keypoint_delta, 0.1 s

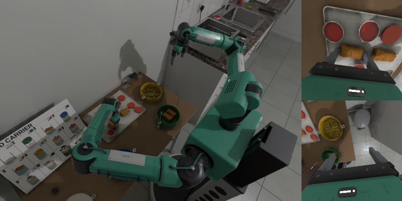R 239 723 947, -1 100 0, 65 0 76, 110. L -170 1008 603, -1 100 0, -73 -1 68, 80. Base. Camera 1034, 6 78 63, 100 -8 0

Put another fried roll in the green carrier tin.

R500500500 L500500500503500497497500503 B500500500
